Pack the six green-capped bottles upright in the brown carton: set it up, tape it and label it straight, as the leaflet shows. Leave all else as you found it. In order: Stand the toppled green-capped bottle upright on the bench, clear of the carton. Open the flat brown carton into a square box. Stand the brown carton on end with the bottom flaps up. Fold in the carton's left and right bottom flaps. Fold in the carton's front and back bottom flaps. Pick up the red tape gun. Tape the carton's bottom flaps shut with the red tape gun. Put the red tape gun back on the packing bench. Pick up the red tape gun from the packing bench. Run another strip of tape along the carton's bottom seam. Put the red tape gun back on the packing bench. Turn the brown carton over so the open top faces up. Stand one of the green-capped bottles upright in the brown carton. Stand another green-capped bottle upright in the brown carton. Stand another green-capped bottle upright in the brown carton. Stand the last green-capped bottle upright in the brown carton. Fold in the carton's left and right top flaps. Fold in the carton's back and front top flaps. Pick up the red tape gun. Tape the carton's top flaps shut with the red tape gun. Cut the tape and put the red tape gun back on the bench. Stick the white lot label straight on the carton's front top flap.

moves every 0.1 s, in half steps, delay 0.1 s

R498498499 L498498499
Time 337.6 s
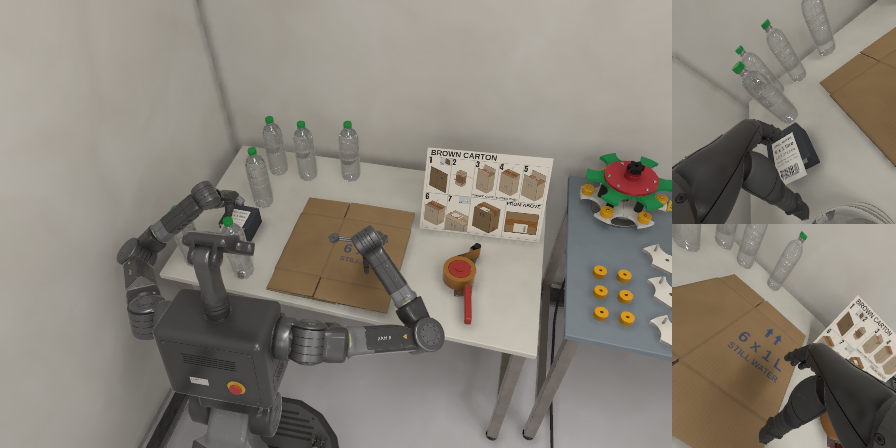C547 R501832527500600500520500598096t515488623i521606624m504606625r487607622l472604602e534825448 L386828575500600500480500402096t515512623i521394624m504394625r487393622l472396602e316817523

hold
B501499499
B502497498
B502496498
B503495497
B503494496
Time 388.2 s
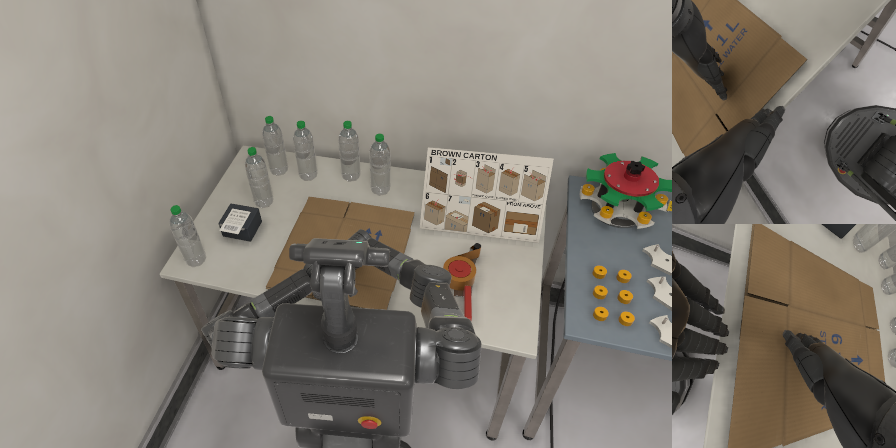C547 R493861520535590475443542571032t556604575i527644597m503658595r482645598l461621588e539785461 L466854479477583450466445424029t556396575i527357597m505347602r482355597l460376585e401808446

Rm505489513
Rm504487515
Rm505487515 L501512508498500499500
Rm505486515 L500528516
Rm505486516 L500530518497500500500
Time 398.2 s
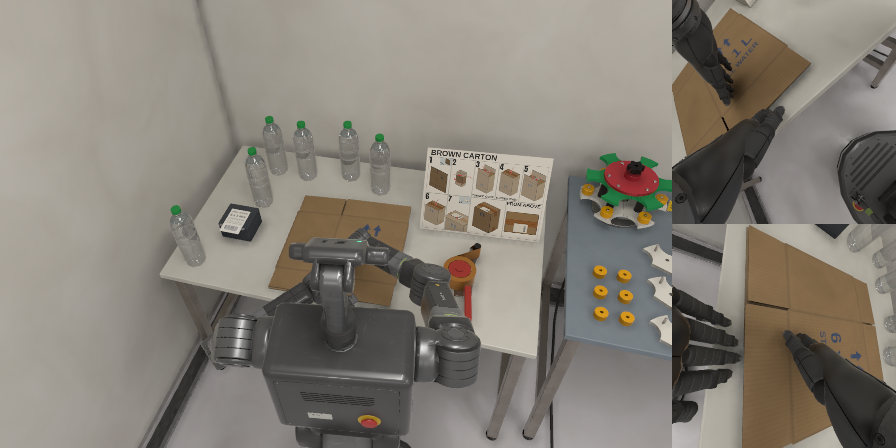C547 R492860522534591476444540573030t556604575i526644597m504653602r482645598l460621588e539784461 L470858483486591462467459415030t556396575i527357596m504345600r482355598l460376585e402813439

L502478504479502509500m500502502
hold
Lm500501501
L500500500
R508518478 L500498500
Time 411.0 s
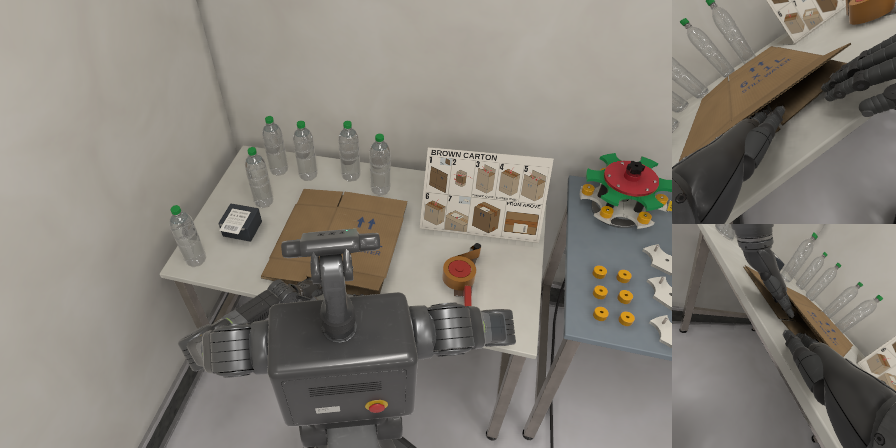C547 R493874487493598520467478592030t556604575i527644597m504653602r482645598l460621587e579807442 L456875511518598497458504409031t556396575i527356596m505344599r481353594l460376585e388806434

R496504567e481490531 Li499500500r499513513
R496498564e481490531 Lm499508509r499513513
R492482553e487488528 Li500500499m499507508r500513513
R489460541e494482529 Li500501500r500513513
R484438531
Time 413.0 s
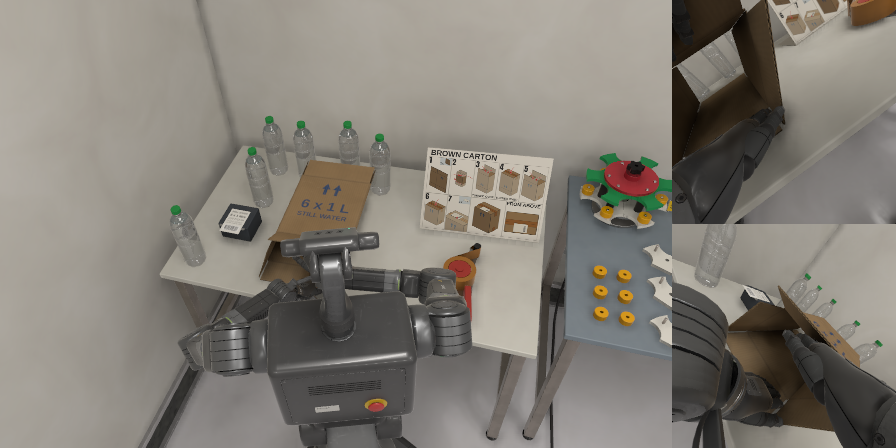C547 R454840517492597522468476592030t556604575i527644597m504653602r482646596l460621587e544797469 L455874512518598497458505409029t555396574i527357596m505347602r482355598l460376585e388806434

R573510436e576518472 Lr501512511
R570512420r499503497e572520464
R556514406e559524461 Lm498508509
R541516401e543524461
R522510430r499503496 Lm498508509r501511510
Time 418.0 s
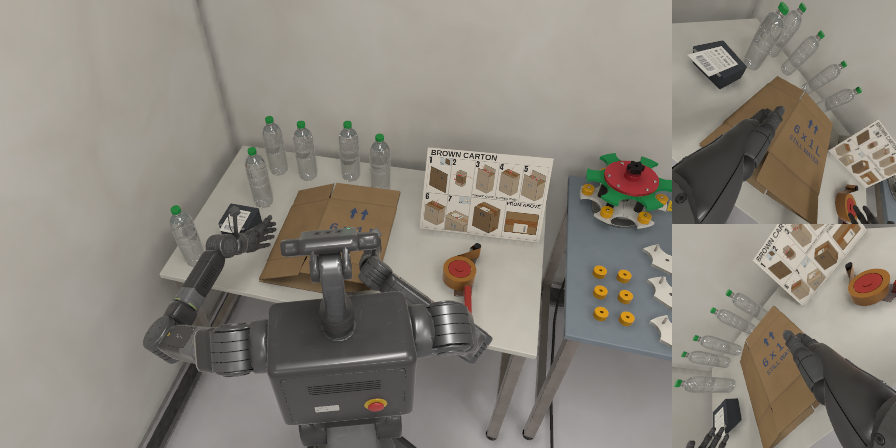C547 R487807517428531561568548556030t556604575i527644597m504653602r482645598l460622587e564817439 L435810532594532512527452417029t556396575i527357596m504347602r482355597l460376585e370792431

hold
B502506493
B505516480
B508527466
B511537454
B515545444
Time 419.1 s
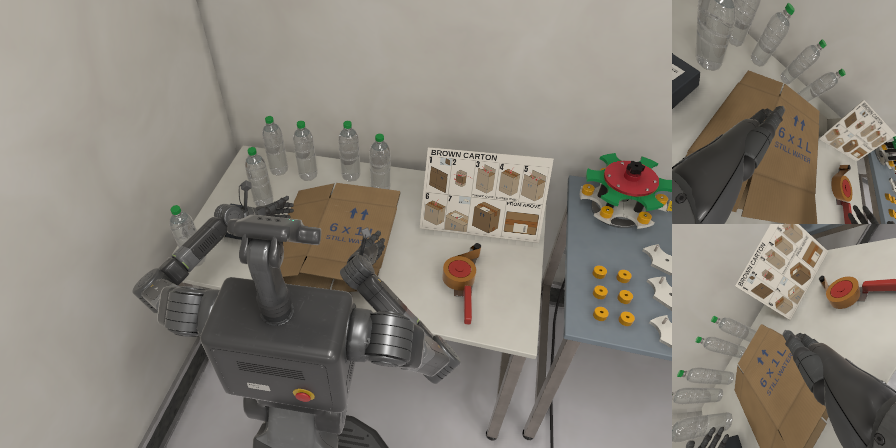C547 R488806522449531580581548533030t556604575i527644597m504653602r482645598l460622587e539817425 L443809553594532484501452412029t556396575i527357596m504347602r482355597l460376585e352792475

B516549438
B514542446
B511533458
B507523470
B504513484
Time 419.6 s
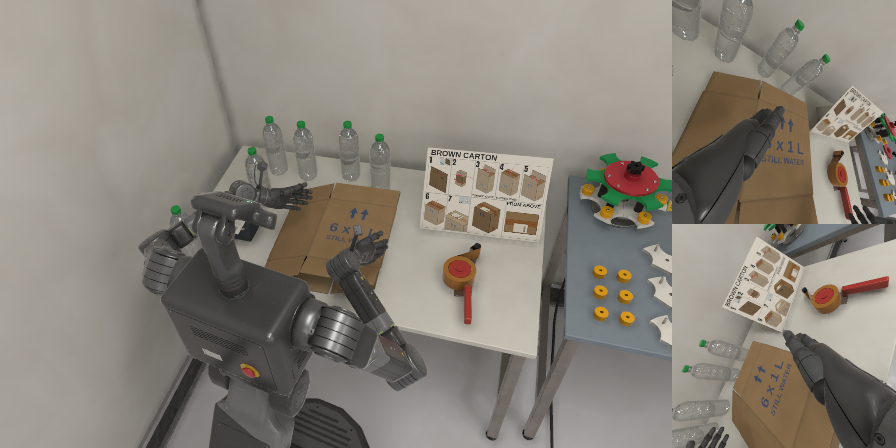C547 R490807527468532589587548515030t556604575i527644597m504653602r482645598l460622587e519816420 L453810566588532464482452414029t556396575i527357596m504347602r482355597l460376585e348792510

hold
hold
hold
hold
hold
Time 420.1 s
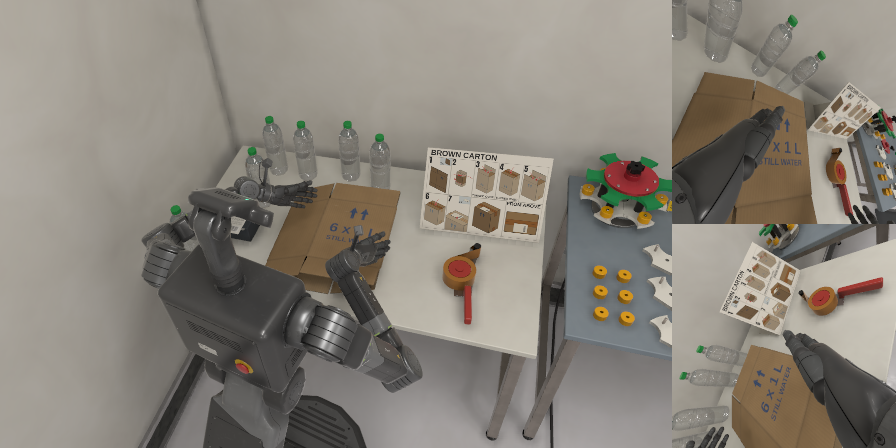C547 R492807527470531590587548512030t556604575i527644597m504653602r482645598l460622587e516816420 L455809567587532462480452415029t556396575i527357596m504347602r482355597l460376585e347792514

hold
hold
hold
hold
R514512517499492507500 L486454501498492506500
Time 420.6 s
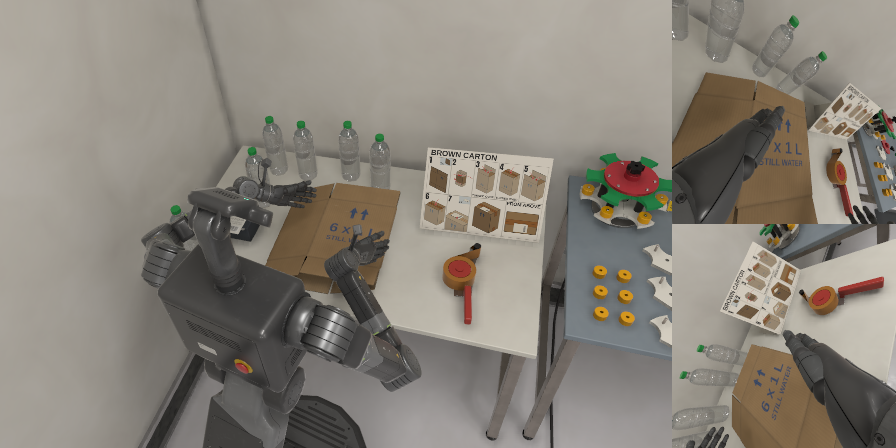C547 R491807527470531590587548512030t556604575i527644597m504653602r482645598l460622587e516817420 L455810567587532462480452415029t556396575i527357596m504347602r482355597l460376585e347792514

R527526536498482514500 L471410504495482509500
R538532542497478519500 L461394506494478510500
R540532542496476520500 L462408505493476512500
R545532540495474522500e551464504 L458424506493474515500
R549532538495472525500 L454450505491474516500
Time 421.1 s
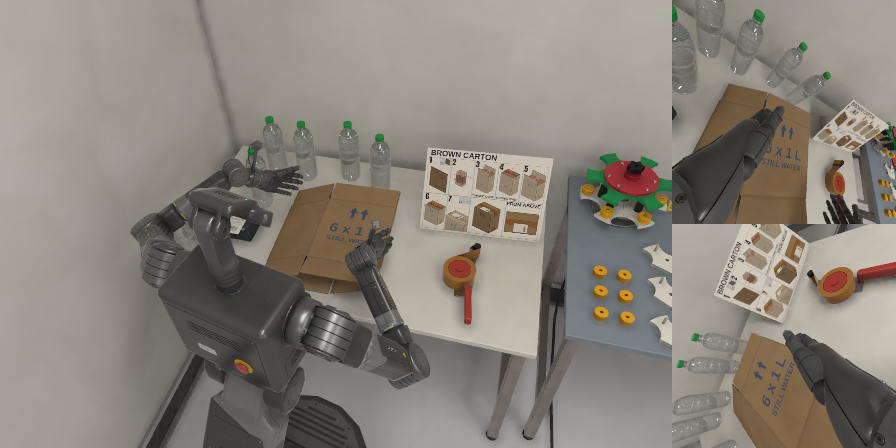C547 R497813536453529584578558523030t556604575i527644597m504653602r482645598l460622587e522813420 L447791569589537474497447415029t556396575i526357596m504347602r482355597l460376585e341782517

R550530534497470526500 L451476503491472516500
R546526529497470526500 L452500501491472516500
R542524522495472525500 L452534498490472515500
R537520518496474523500 L454562495490474515500
R529514512499480517500 L463586495493480512500
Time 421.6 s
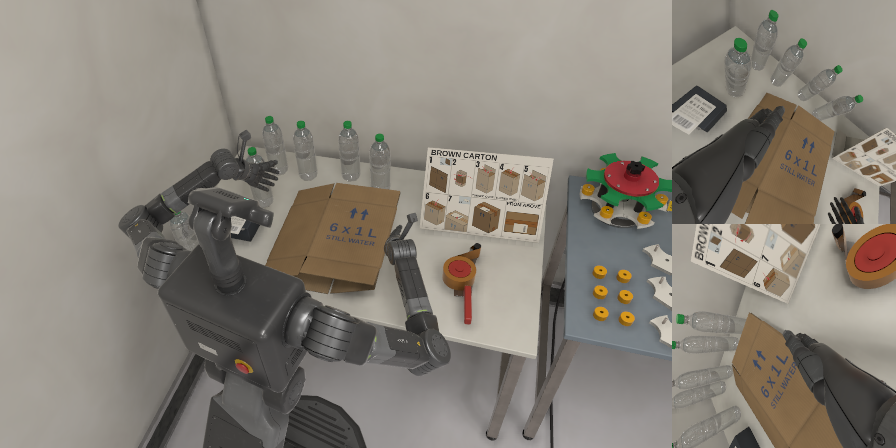C547 R507821544428518567554575538030t556604575i527644597m504653602r482645598l460622587e534802424 L434788571587549493526442423029t556396575i526357596m504347602r482355597l460376585e335776517

R518506507500486513500 L473598495495486509500
R510504503498490509500 L481604495498488506500e487522478
R509504502498490506500 L484608494498490506500
R509504502499492507500 L484610494498492506500
R507502501499492507500 L485608496498492506500
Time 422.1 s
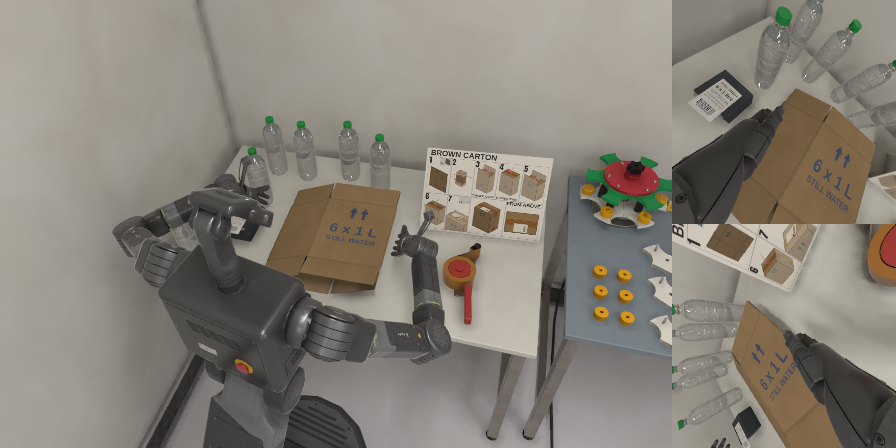C547 R511824546418511556539581543030t556604575i527644597m504653602r482645598l460622587e534800429 L427815571583555503542441431029t556396575i526357596m504347602r482355597l460376585e331781511

R507504501499492507500 L485608496498492506500
R507502501499492507500 L487600494497492503500
L491562495499494502500
R503498500 L495520496
L500498497
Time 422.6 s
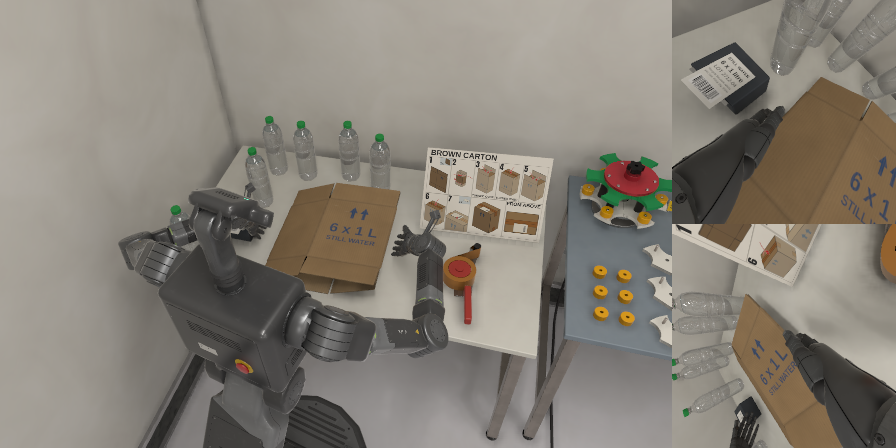C547 R513825547414506550531584544030t556604575i527644597m504653602r482645598l460622587e533799433 L423841570581558506548441435029t556396575i526357596m504347602r482355597l460376585e332790506

hold
R500498497
hold
hold
L501496498
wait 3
R496538499 L503536497e510510498
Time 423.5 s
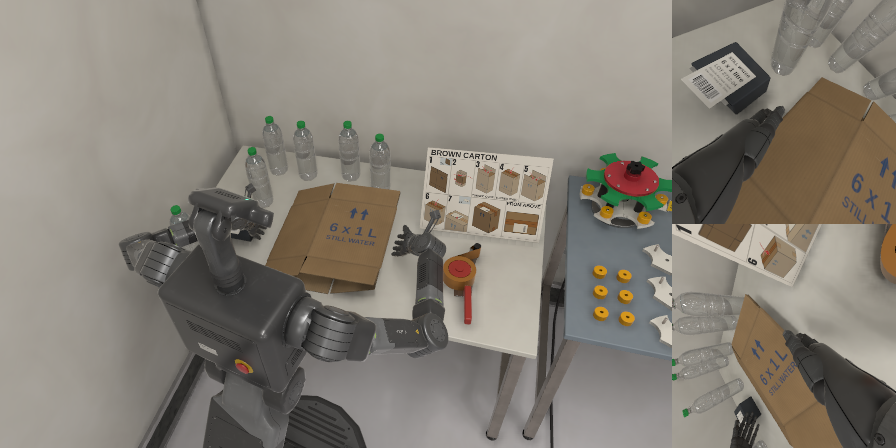C547 R513825547414506551532584544030t556604575i527644597m504653602r482645598l460622587e533799433 L424841570581559507548441435029t556396575i526357596m504347602r482355597l460376585e332790506

R490572502 L505572497499498502500e519526493
R478564505 L516566493
R469532508500500500500 L529536490
R462510507 L536510488
R459496508500500497500e498498506 L534500487502500501500
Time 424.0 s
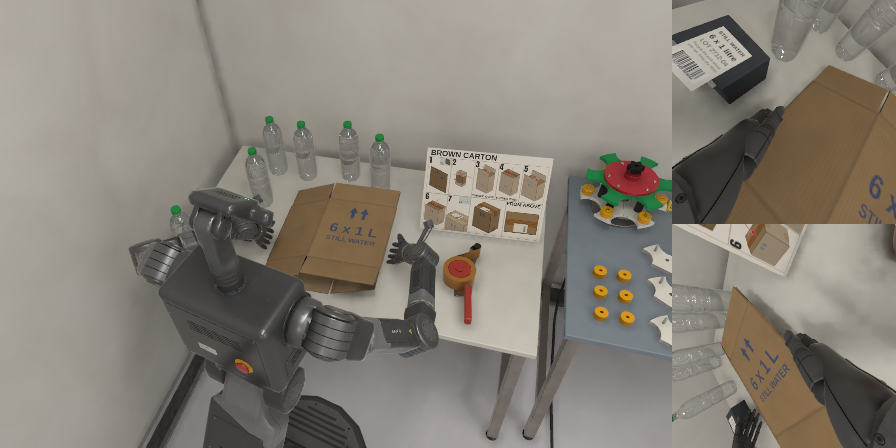C547 R508837548414506550531584544030t556604575i527644597m504653602r482645598l460622587e527803435 L428853569580559507549441436029t556396575i526357596m504347602r483355597l460376585e338796505

R458482509498500493500e506492505 L527498489
R460468511498500487500 L515498494
R457460508496500483500l500501498 L510498495
R455458507494498479500 L509496492r500503503
R457460501492498475500i500498502l500501498 L514496486m500502502
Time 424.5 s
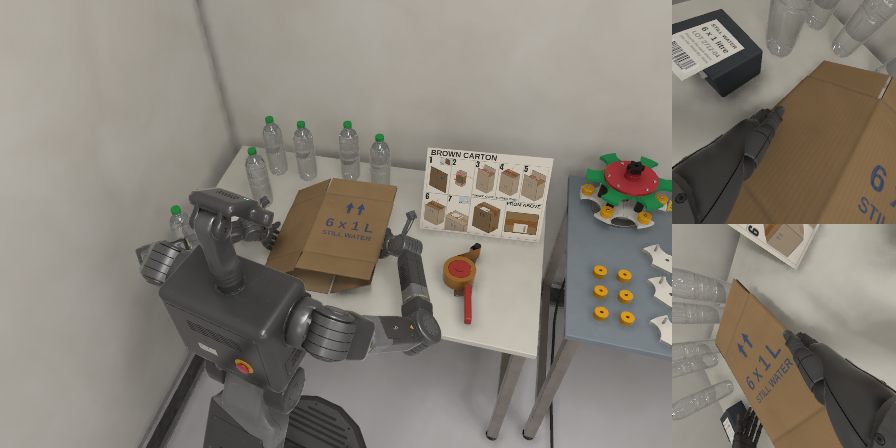C547 R498831551415517550541581542030t556604575i527645595m504653602r482645598l460622587e529801436 L432853568580560508550442436030t556396575i526357596m504345600r482353594l460376585e342799505

R461464496492500469500 L518496479m500503503r501504505
R462468492491500467500i500498503l500502497 L522496474r501504505
R460468492491498467500l499502496 L523496472500500494500m500503504
R455466488492498469500i500498503l499502496 L526494469498502490500r501505506l499500500
R451464487493500474500l499501496 L528492464494502485500m500504505r501506507l500501501
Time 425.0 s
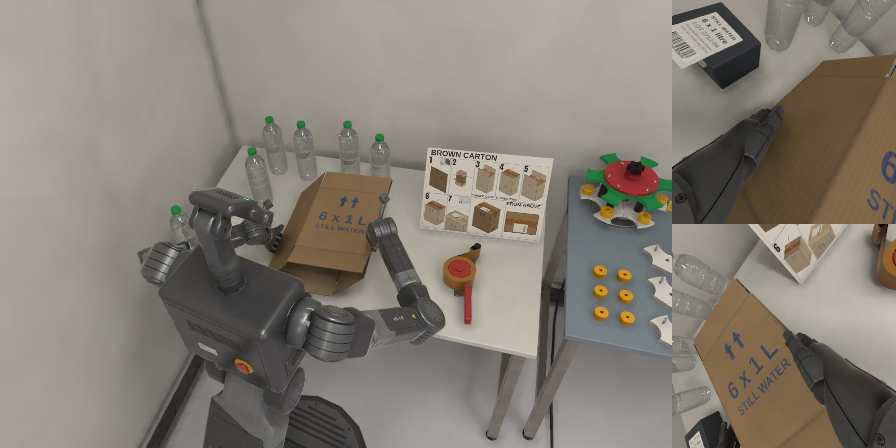C547 R489824549424545547563569536031t556604575i527645595m504653602r482645598l461622586e531795441 L436853563580559508550442435030t556396575i526357596m505345600r482352594l460376584e343800504

R449466483494500482500i500496504l499501496 L532490459494502479500m499504505l500501501
R449468480496498489500l499501496 L532488456495500478500r501507508e494508485
R448474477500498500500i499494507r500501499l500501500 L533482455494502479500m499504505r500507508l499500499e493506486
R453478481502498510500i499495506l500501500 L532474459494502479500m499504504r501507508l499501500e495506488
R468486486501496514500i499495506l500499502 L529450472496502483500i500501501l499502501e496500499
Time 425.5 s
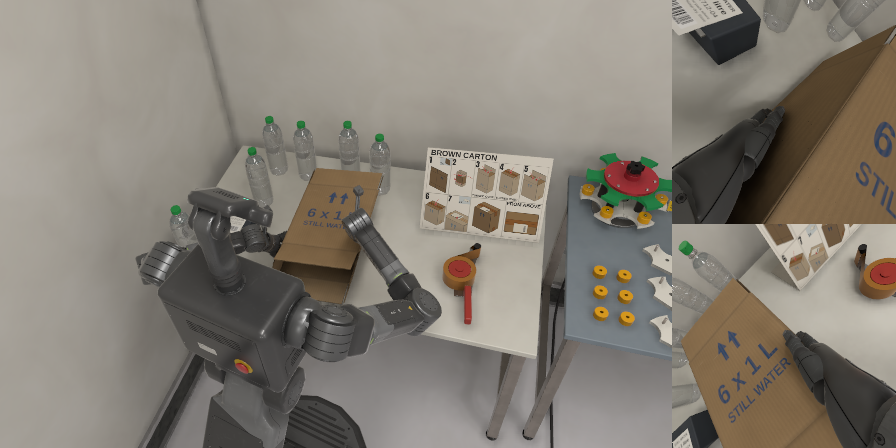C547 R478817545431555547572561533031t556604575i527646594m504653602r482646596l460625582e530793446 L442850554587549506541434438030t556396575i526357596m504346601r482354596l460376584e342802501

R481490492503496515500i499494507r500499501l500498502 L523428482498502490500r501506507l500501501e495488512
R484494497504496517500r499498501l500499501 L521414491i500500501m501502502
R480494499504496517500m501498502r499499501l501498503 L521410491r502504504
R476494501504496517500m501497503r499498502l501497504 L523412491t502501500i500499500
R472492500504496514500i499492510m501497504r500497503 L529414490m501501501
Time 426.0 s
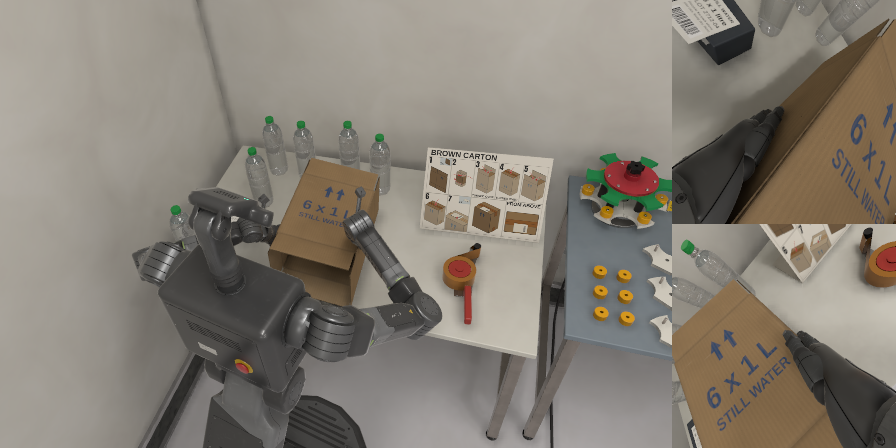C547 R476815544427548548566566534033t556604575i527647592m504656598r482648594l460625581e530794444 L445832552590544506538430439028t554396574i526357597m504349604r482358600l460377585e340799503

R466492503i499491510m501497504r500495505l501496505 L533416489r502503503e525486532
R459492505502496510500i499490511m501497504l500497504 L537418487r501502502
R455492507i499490512m501495506r500494506l501497505e484502516 L538420485t503501500i500500499r500501501
R451490506i499487514m501495507r500493507l501496505 L541424485i501500500m499500500
R445488509m501494507r501493508l502495507 L547426482r500501500
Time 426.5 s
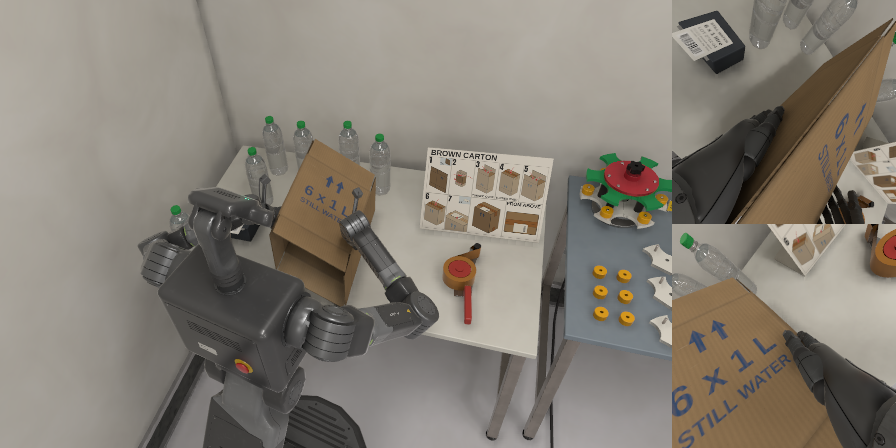C547 R472815545426546549564569534033t556604575i526647592m504656599r482647594l459626582e528795445 L450811551590544506538430439028t556396574i526357597m505349604r483357600l460377585e344795510

R440486509m502494507r501492509l501496505 L551432480m500499500r499500500
R438486511i501487513m502494506l501496505 L556436480m500499499
R438486511i502487513r501495506 L556442480i500500499r499501501
R448482509i502486514r502495505l502496504 L549462479t499500501i499501501m499502502
Ri503486514r502497504l502495505 L538486477i499501501r498507509l499506508
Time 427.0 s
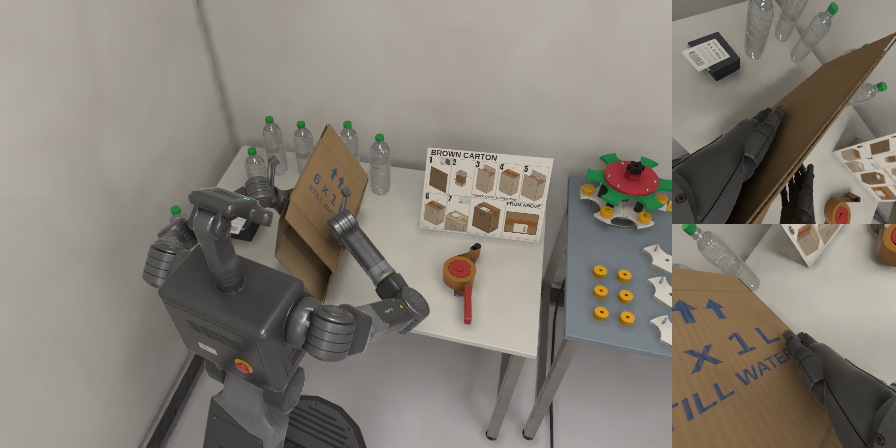C547 R464816547426547549565569532031t556604575i524646593m504652603r481642600l459623585e523796450 L458793550587548508543434438034t557397574i528354594m506342596r485349590l461372577e358792519

Ri504485515r502499502l503496504 Lt498499500i498503504r497509512l499508510
R469480503i504485515l503496505 L524510481t500500499m498505506r496511513l498509512e493514489
R486480498i505485515r502500500l503497503 L507540488t501500500i498504505m497506507r496511513l498510513e465522476
R507480495i505484516m501499502l503497503 L490572494t501500500i498505506m497506507r495509511l498511513
R518482491i504484516m501499502l502497502 L477588496t499500500i499505505m498506507r496512513
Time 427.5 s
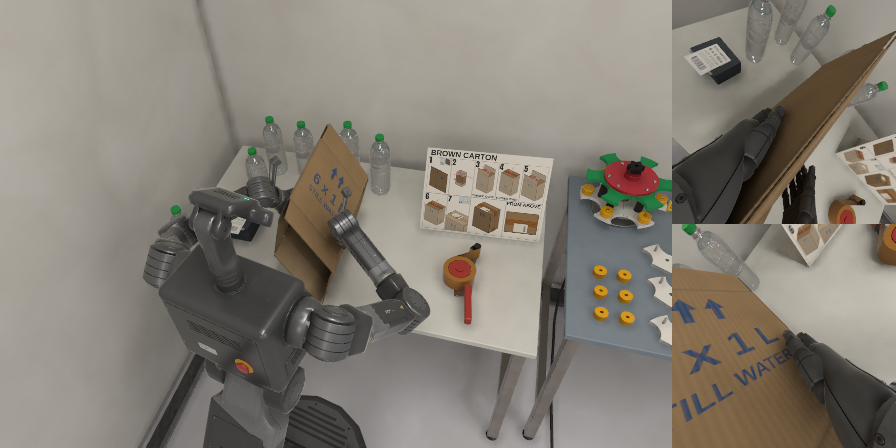C547 R465816547426546548564569533030t556604575i525645595m505652604r483643600l460622586e523796450 L456797550586550508543435437032t557397574i527355595m504344599r483352594l460374581e359790520

R522482490i504484515m501499501r501501499l502497502e524492484 L469594500m498504503r497509510l499507508
R523486488504496501500r500501498l501498500 L469598503m499502501r500505505
R526494491501498498500m499502497r499502497l500501497 L471594504t493498501i500500499m500500498r502496496l501498498
R522500492498498496500i500493505l499501496 L476592503t497499501i501498498m501497496r502493493l502497496e464514462
R516502493498498493500i500495504r499501499l498503495 L479594503t496499501e475512468
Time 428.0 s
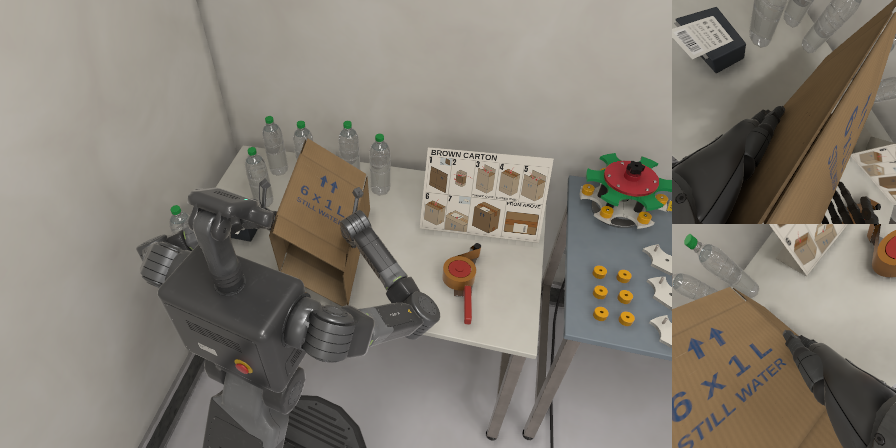C547 R473814545425545548564568535025t556604575i531636605m505652604r483644598l462620588e529795445 L448820551590544505537431438025t554396574i526359599m503353609r481360602l459381590e343797508

R515502492498498493500l498503498 L481594505t501500500m501495495r501497497l500497496e483516470
R518506491497498495500i498498502 L480594502t503501500e489518473
R530504489498498496500 L477576502t504502500i500499500
R540504487497498497500i496500501 L476558503m501497496
R532502487i495502499 L482530503t503501500
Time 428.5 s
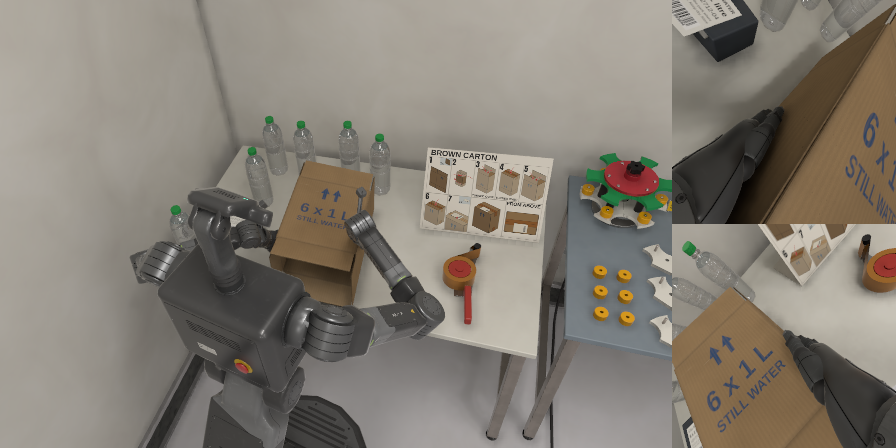C547 R479815543428551547568564535024t556604575i532633607m505653602r483644598l460623585e532793444 L442843552590543505536430438029t554396575i527356597m504348604r482355598l460378585e338800500

Ri495506494 L492510501t501500500i500500499m500497496
R503498497500500500500i497506494 Li500499498m500496495
Ri498506494
Ri500505495 Li500499498m500497497
Lm500498497
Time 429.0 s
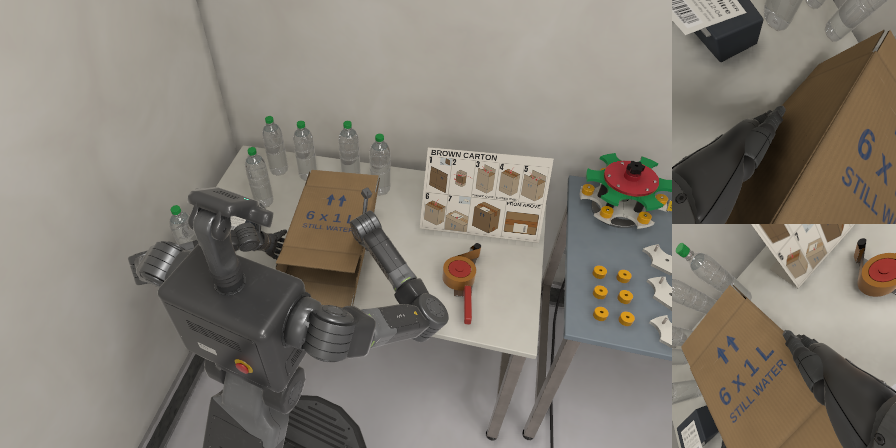C547 R482815542428551546568565535028t556604575i526641600m505653602r483644598l460623585e533792442 L440846553590544505537430438029t556396575i527358599m504347603r482355598l460378585e337800499

Lm500497496
Lm500501500
hold
R502508501510498501500 L503496500508500496500m500502502
R506526505524496499500 L504494501522498492500
